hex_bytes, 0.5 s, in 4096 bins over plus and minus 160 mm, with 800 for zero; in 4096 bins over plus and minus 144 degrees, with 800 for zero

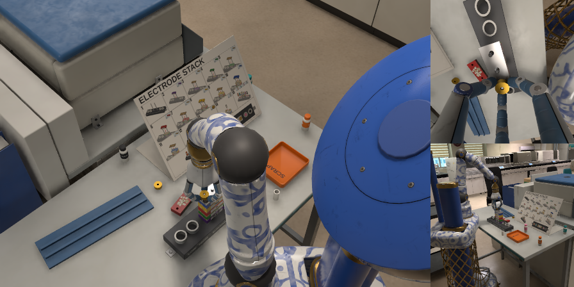R -28 1106 746, 0 100 0, -3 0 -100, 23, tips 0 -20 147, 17 10 148, -17 9 147. Base. Camera 2111, 0 77 64, 100 0 0

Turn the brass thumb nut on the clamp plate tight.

800800800800800855F5C8008627DB7807AB7C48437D77D4800800800
